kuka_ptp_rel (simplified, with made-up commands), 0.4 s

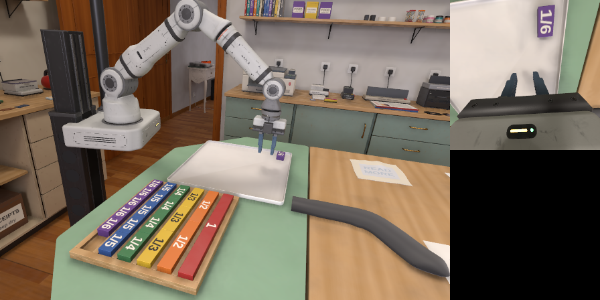R joints 14 46 85 0 50 90, 658 -152 925, -1 0 -100, 97 -24 -1, 34. Torso joints 544. Base. Camera 547 -1098 1295, -4 93 -37, 100 6 6

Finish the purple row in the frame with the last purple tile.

PTP_REL {A1 -6.44, A2 6.22, A3 -11.31, A4 0.12, A5 5.09, A6 6.36}
